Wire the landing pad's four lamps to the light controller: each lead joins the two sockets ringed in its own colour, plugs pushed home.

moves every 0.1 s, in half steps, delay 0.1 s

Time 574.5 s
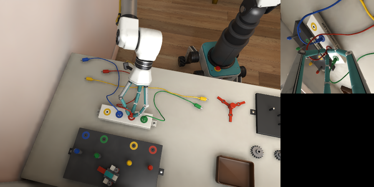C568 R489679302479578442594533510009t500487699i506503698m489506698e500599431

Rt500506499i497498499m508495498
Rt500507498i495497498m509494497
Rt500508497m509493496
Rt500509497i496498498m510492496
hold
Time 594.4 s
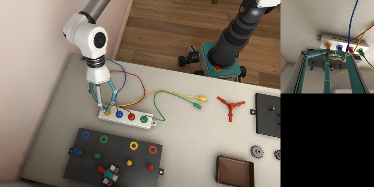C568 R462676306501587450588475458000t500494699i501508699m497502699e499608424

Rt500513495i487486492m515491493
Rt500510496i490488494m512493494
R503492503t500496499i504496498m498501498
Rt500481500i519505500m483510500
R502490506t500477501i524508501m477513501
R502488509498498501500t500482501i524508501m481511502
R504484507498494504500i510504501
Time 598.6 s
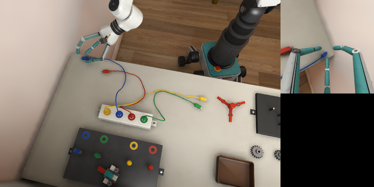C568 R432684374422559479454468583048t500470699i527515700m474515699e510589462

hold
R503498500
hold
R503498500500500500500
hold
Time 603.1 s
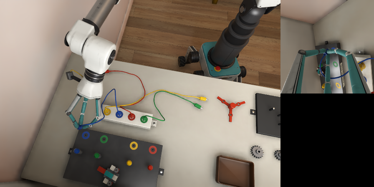C568 R443668287465575444573559534006t500488698i504502696m492508699e499607414

R500526482487536443500
R501518492493530454500
R502512499496520467500
R504504502499512483500
R505500503
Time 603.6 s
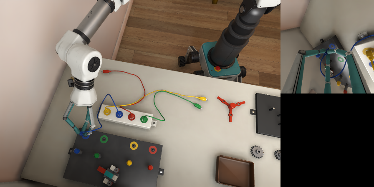C568 R443674283480580444594531512006t500488698i504502696m492508699e500606404

hold
hold
R504504507499500493500
R503510510498500486500
R503514510498500486500
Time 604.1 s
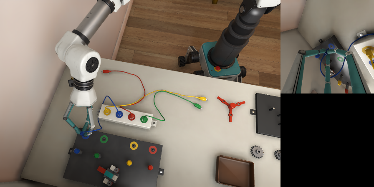C568 R443675283482581444596528510006t500488698i504502696m492508699e500606403

R502512506498500488500
R504512505
R504510505
R505510503
R505512503
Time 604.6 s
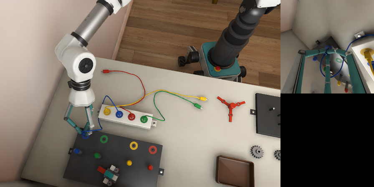C568 R443679284488582444597522510006t500488698i504502696m492508699e501607401

R507514505
R504516505502498499500
R504514505
hold
hold
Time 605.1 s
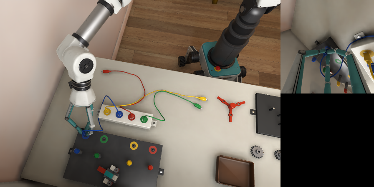C568 R444680284488581443597521510005t500488698i504502696m491507699e501607401

hold
R503502503t500507499i498499500m508493497
R504494502502502499500t500501500i504503502m501497499
R503486500502514493500t500494501i511507503m494501500
R503476497500528484500t500492501i513508503m492503501
R503466495499552470500t500492501m492503501
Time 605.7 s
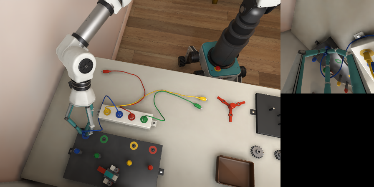C568 R444680284488582444598520508011t500486699i508505698m489508699e501607401

R504462492497572459500t500497501
R504470492496586449500
R505478491495590447500t500501500m499500500
R503486495497580453500m500499500
R503490497498566460500
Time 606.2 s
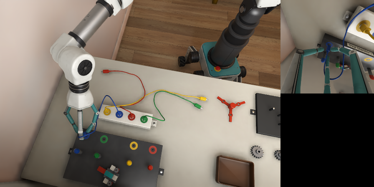C568 R443675282486585449591490459028t500480700i517510699m482510699e502606396

R503494500498542476500
Rm500501500
hold
hold
Rm499500500
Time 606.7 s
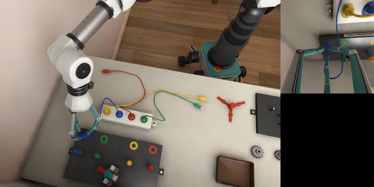C568 R443674282486586452571475434027t500480700i517510699m483510699e503605393

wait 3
R507494505m498500500
hold
R507494505
hold
R505496503m499500501
hold
hold
R504498499t500506500i496497500m505497500
R503500495m506497499
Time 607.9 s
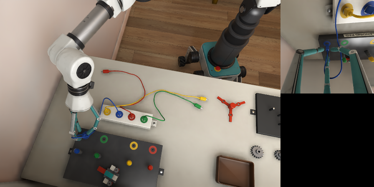C568 R443674282486586452571475434028t500480700i517510699m482510700e503605393

Rt500506500i496497500m506497499
Rt500506500i496498500m505497500
Rt500506500i496498500m504498500
Rt500506500i496498500m504498500
R505496506t500507499i496497500m505497500
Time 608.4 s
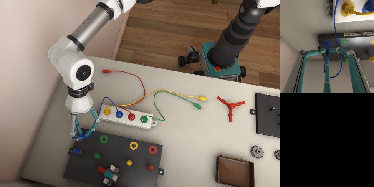C568 R443675280486586452571475434010t500489700i511507700m490506700e503605392

R505498506t500507499i496497500
R505500509t500502500i500499500m505497500
R505504509502500499500t500501499m506497499
R505508509m506496499
R502512509t500505499i495495498m505497498
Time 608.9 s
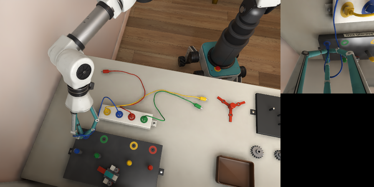C568 R443675281486586451571475434004t500494700i510507700m494504701e503605392

R501516507t500510497i488491495m512493494
R499522508t500515494i480486491m519489490
R499526506t500516493i478483490m521487489
R498530507i479482490
R497530505
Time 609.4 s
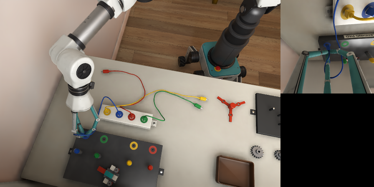C568 R443676282486586451571474434002t500498698i508512700m496504700e503606392

R499530506
R501530504503500500500
hold
hold
hold
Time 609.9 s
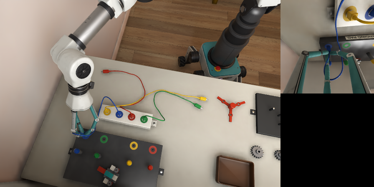C568 R442678283486586451571474434002t500499697i503515699m494503700e503606392

R504510499
R505500496
R506494495
R506490495
hold
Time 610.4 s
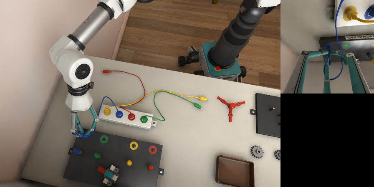C568 R442677283486587452571475434002t500498697i503513699m494502700e503606392

R506490498
Rt500514495
Rm521491490
hold
hold
Rt500511496i486486492m518493491
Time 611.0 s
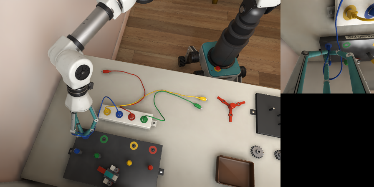C568 R442677282486587452571475434002t500497698i503512699m494500700e503606392

R507490499t500496499i500494497m503502496
R507486502t500479501i516503500m487512499
R507480505t500474502i523507501m481515500
R507468512i522506502m479515502
R507454515i511502500m484509500
R510432518i503499500m490506500
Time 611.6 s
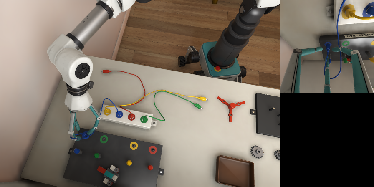C568 R442675283486587452571475434043t500472700i523516699m477514699e503605393

R510414525
R512406527m498501500
R512410527m504498500
R509424521m504497500
R508440516
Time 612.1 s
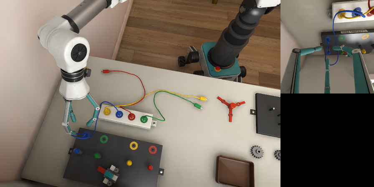C568 R444658287486586452571475434050t500470700i526515699m471518699e501603399

R505466512m502498500
hold
R504494505
hold
hold
R503496503
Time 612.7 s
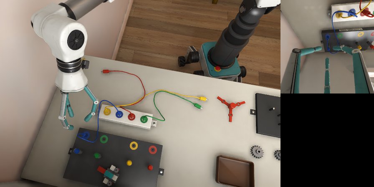C568 R444651288486587452571475434048t500470700i526515699m473515699e501602400

R505494509500500503500
R507492518498498504500
R512490542496496511500
R518492568494492518500
R525502599495490528500
R532516624494486536500
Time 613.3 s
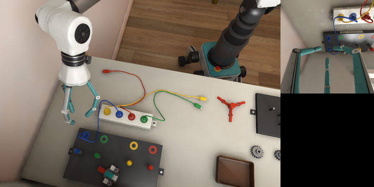C568 R445650294482585450573478436048t500470700i526515699m473515699e499605409

R538530637499484545500
R541542640505482556500
R543550636513482562500e540572649
R543558630521484563500e545568626
R541566622529488559500e543548602
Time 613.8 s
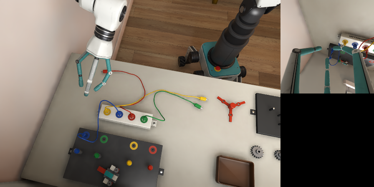C568 R450657322459574448583507445048t500470700i526515699m473515699e503611446

R539572616537490557500e534502578
R534570604545492554500e521480550
R528566591551494549500e505472519
R523562572556496542500
R519560554561498535500
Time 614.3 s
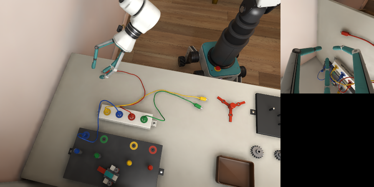C568 R456672347433564462574555460048t500470700i526515699m473515699e510615463

R515554540563500529500
R510548525565500522500
R509538514557500515500
R507526505543502508500
R504514502527502504500
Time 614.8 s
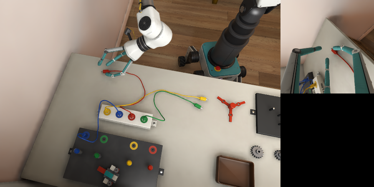C568 R458683357420559489560580493048t500470700i526515699m473515699e503607448

R503504503514502501500
Re498506491
hold
R503496500
hold
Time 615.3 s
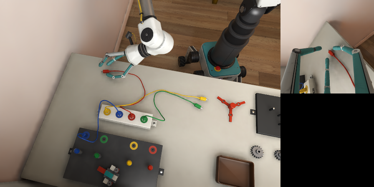C568 R458685358419559497559581502048t500470700i526515699m473515699e502607441

R503500500t500503500i498499500m502499500
R500510500500498500500t500509500i493496500m507496500
R500522500t500513500i490494500m510494500
R500528500499496498500t500513500i490494500m510494500
R501526502t500511500i490494500m510494500
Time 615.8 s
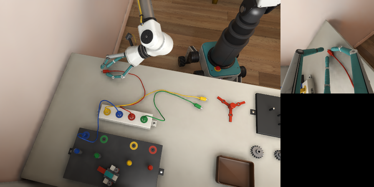C568 R458688357419559497559581503027t500482700i518510699m482511699e501607440

R501518502t500506500i496498500m508495500
R501512502t500503500i496498500m504498500
Rt500502499i497499499
Rt500506498i492497498m506498498
Rt500510496i487495495m511496495
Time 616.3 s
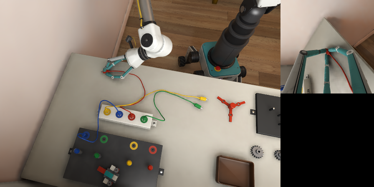C568 R458691357419559495559581503010t500490699i512504699m489504699e501607439

Rm512496496
Rt500508497m511496496
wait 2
R503488500496500501500
R504474499490500500500
R511448488477500498500e510508541
R521426475468500496500e513512554
R534410451455500490500e514522548
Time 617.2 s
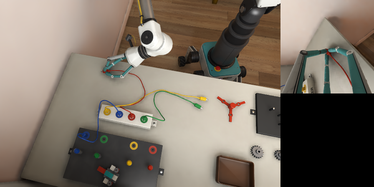C568 R458688356419559492559581499007t500493698i511504699m490504698e502607442

R547406428444500486500
R555410410439500480500
R560420401437500474500t500506498i487496496m512496496
R565428394438500469500
R567438390440500462500e496534477
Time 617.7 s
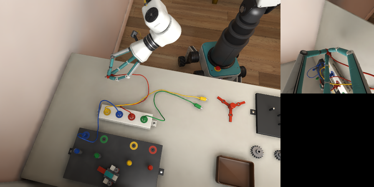C568 R468670339426560469568567469007t500493698i511504699m490504698e504612448

R566446385443500456500t500505498i487495495m512496496e492530468
R565454384446500451500e492526460
R568460381453502446500e488512445
R568466381457502442500i486496495e489508436
R568476379465504438500t500505499
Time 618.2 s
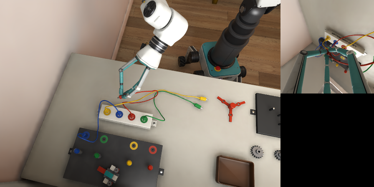C568 R483659312446563444582524448007t500493698i511504699m490505699e502617440

R567486377470504436500
R565498381476506434500
R562510386482506432500m513496495
R553524401489508431500
R543536415497510430500
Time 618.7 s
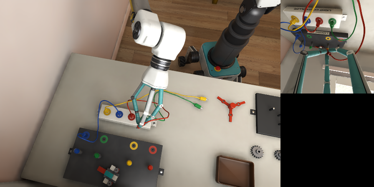C568 R499658285475569432579473444007t500493699i511505699m490505699e499613422

R532546435505512431500t500504498
R520550452511514431500m513497495
R510546468518516433500
R502540480523516440500
R500526490522514451500t500504499i486496495
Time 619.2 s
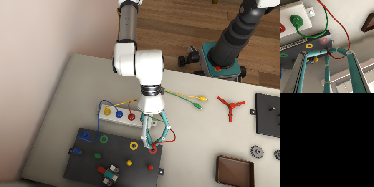C568 R508669271507577436550442436007t500493698i511505699m490505698e500607407

R502516496519512466500m512496496
R503506500510508481500
hold
Rm513496496
Rm513496495
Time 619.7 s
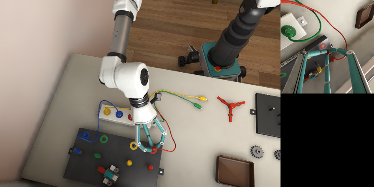C568 R508674269521580444529440425007t500493698i511505699m490505699e501605399

hold
hold
R503504503502500499500i486497495m513497496
R501512504
R501518504503500497500
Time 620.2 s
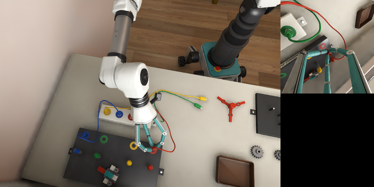C568 R508674269522580444529440425007t500493698i511505699m490505698e501605399

R501518504
R504516505t500503499
R504514505
R503512503
R503514503i486496495
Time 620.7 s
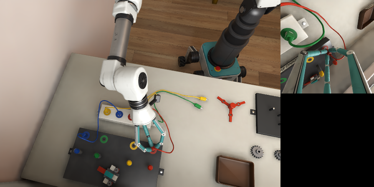C568 R508679270523581446528441424007t500493698i511505699m490505699e501606398

R501514504
R501516504
R501514504
hold
hold
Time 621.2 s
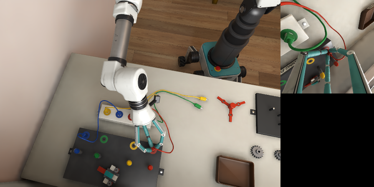C568 R508680270523580445528440425007t500495698i511507699m490507699e501606398

R503502503t500501500i489496496m509496497
R503494503501496502500t500501500i496498499m503498499
R504484502499484508500t500499500i501500500m499500500
R504474499497468521500t500498500m499501500
R506464495491444536500t500498500i501501500m499501500
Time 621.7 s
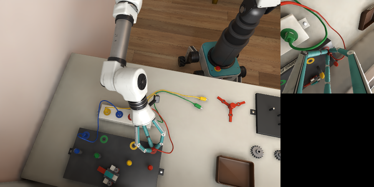C568 R508680270523581446531441426009t500495698i512507699m489507699e501606398

R509460492487422550500t500497500i502502500m499502500
R509468492486408558500t500492500i505503500m496503500
R509478492486406561500t500490501m495502500e508482462
R508488494488414557500t500491501
R505492496489430546500t500495501
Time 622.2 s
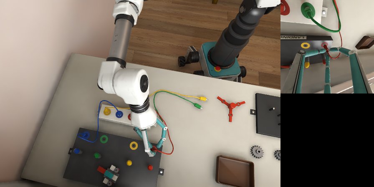C568 R509675268522585452582457462022t500485698i517510699m484510699e503604393

R503496500493454529500
hold
Rt500499500
hold
R504496502
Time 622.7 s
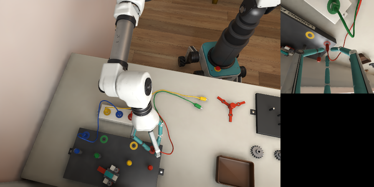C568 R509674267520587454597475494027t500480699i518510699m483510699e503602390

hold
hold
R503496503
hold
R501496502
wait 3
R504498502t500502500i498499500m501499500
R505500503t500504500i496498500m503498500
Rt500504500i496498500
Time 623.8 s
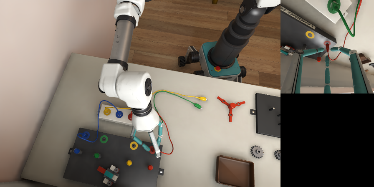C568 R509674267520587454596475493027t500480699i517510699m483510699e504602390

Rt500504500i496498500m503498500
Rt500504500i496497500m503498500
Rt500504500i496497500m503498500
R503498503t500504500i496498500m503498500
R501498504t500504500i496498500m503498500
